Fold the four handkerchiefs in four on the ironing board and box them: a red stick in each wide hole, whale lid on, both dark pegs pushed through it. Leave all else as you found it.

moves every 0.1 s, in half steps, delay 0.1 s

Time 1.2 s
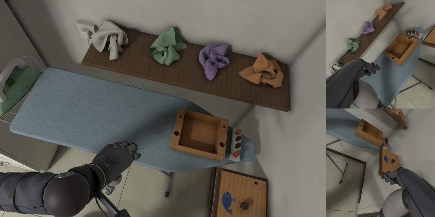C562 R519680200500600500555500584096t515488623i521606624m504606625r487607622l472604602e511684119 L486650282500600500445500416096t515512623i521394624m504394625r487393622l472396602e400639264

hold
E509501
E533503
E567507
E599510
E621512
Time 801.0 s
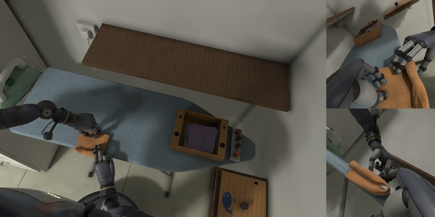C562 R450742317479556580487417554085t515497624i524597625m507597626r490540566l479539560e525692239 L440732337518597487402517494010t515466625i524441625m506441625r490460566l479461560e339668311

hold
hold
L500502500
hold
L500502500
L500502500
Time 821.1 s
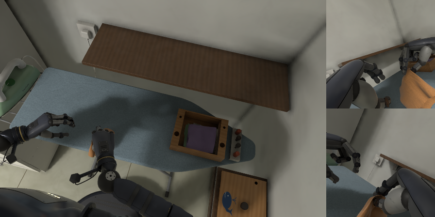C562 R450705328468576556493439579000t514535625i523549625m506550626r490543556l478541551e539684244 L423704333573567515450566444038t515480625i524427625m506427625r490460566l479461559e320669261

hold
hold
hold
R501498502496502500500 L499502498494498496500t500506500i500494501m500494500
R501494504493504498500 L497504499491494493500
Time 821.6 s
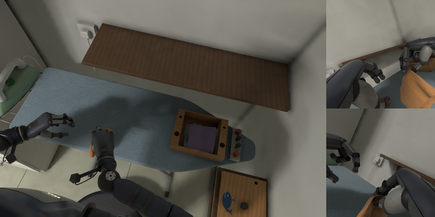C562 R451705329468577556494440580000t514535625i523549625m506550626r490543556l478541551e539684244 L423704333573567514451566443039t515480625i524426625m506426625r490460566l479461559e320670260

R503492507490506495500 L498506501488492492500i500495500
R503492507487506494500 L496506501486492490500
R501488508485506495500 L494506502482492487500
R501488508483506494500 L494508500480490486500
R502488510483508494500e489500538 L496508500480490486500
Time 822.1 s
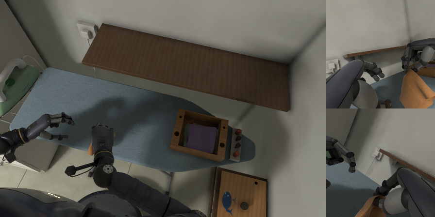C562 R451702330475584547496450587000t514535625i523549625m506550626r490543556l478541551e537685251 L422706333579560511463561430049t515485625i524421625m506421625r490460566l479461559e323672256

R503490509483508494500 L496506500482490485500e519514471
R503490509483508494500 L496508500482490485500e524518467
R503488509483508494500 L496508500481490488500e520514473
R501488508483508494500 L496506500482490487500
R502488510484506491500 L496508500482490485500
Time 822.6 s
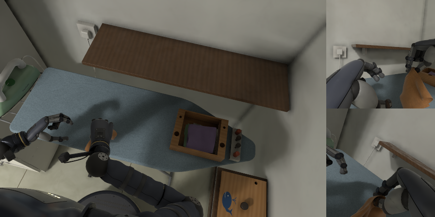C562 R452700332483592534500465594000t514535625i523549625m506549626r490543556l478541551e532685260 L421707332585551509478551417049t515485625i524421625m506421625r490460566l479461559e328676248

R502488510484506491500 L494508500480490486500
R502488510483508494500 L494508500481490488500
R502490510483508494500 L496508500482490487500e519510478
R503490509483508494500 L496508500482490485500e526512473
R503488509483508494500 L497508499482490485500
